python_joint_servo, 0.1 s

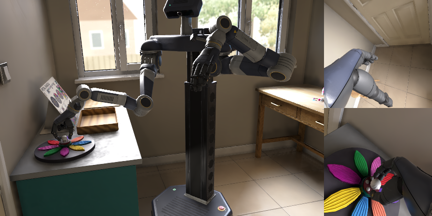R joints -22 50 51 74 -44 -70 9, 618 -325 67, 0 0 -100, 78 -63 0, 32, tips 14 23 124, 24 70 125, 7 70 125, -10 39 62, -22 40 56. L joints 79 95 -47 116 91 -97 37, 395 298 343, 0 0 -100, -100 0 0, 96, tips 15 12 123, 21 -106 124, 4 -106 125, -13 -107 122, -28 -104 102. Torso joints 555. Base. Camera 1259 787 547, -75 -59 -28, -61 79 -4
right.servo_j([-0.381, 0.875, 0.898, 1.300, -0.777, -1.225, 0.151])
right.gripper.move(0.032)
right.move_thumb(0.014, 0.023, 0.124)
right.move_index(0.024, 0.070, 0.125)
right.move_middle(0.007, 0.070, 0.125)
right.move_ring(-0.010, 0.039, 0.062)
right.move_little(-0.022, 0.040, 0.056)
left.servo_j([1.388, 1.652, -0.821, 2.024, 1.581, -1.693, 0.646])
left.gripper.move(0.096)
left.move_thumb(0.015, 0.012, 0.123)
left.move_index(0.021, -0.106, 0.124)
left.move_middle(0.004, -0.106, 0.125)
left.move_ring(-0.013, -0.107, 0.122)
left.move_little(-0.028, -0.104, 0.102)
torso.move(0.555)
base.move(0.000, 0.000, 0.000)

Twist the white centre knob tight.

right.servo_j([-0.285, 0.863, 0.914, 1.336, -0.425, -1.280, -0.424])
right.move_ring(-0.010, 0.040, 0.065)
right.move_little(-0.021, 0.039, 0.059)
